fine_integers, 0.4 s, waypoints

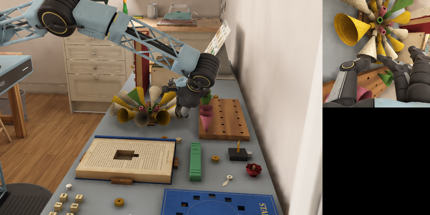R 848 -51 900, -27 67 -69, -5 71 70, 0, tips 0 -14 175, 30 95 176, 0 10 178, -30 96 176. Base. Camera 831 -1224 1379, -4 92 -38, 100 4 0
84761,-5071,90033,2153,-26880,-10959,48,0,-1388,17499,3035,9498,17588,0,990,17780,-3034,9573,17636,0,0,0

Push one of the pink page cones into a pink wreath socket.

85416,-5437,90520,2155,-26911,-10904,1391,0,-2105,17500,3034,11572,16402,0,1700,17780,-3034,11348,16649,1,0,4
